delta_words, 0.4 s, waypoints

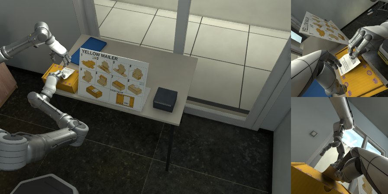R -533 1188 1091, 30 47 83, 22 -88 42, 0, tips 17 43 134, 24 54 135, 6 56 135, -11 50 130. L -549 1165 1178, -25 96 6, -93 -26 26, 59, tips 12 -13 134, 25 -88 136, 7 -89 135, -12 -89 131. Base. Camera 2090, -1 79 61, 100 1 0

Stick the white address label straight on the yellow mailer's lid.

R left 1 down 9 near 3 tipaway 0t495515495i498491496m500496498r500501500 L right 10 down 31 near 6 tipaway 0 close 1t500500500i500500500m500500500 B500500500
